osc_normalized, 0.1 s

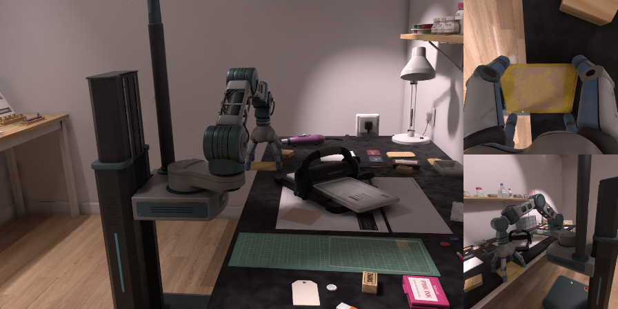R 281 394 19, 1 1 -100, 69 -73 0, 155, tips 0 -87 158, 88 0 158, 0 87 158, -89 0 158. Base. Camera 418 -1303 534, -15 95 -27, 99 15 -5

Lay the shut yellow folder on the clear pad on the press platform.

[0.000, 0.002, 0.027, 0.000, 0.000, 0.000, -0.90, 0.000, 0.000, 0.000, 0.000, 0.000, 0.000, 0.000, 0.000, 0.000, 0.000, 0.000, 0.000, 0.000, 0.000, 0.000]
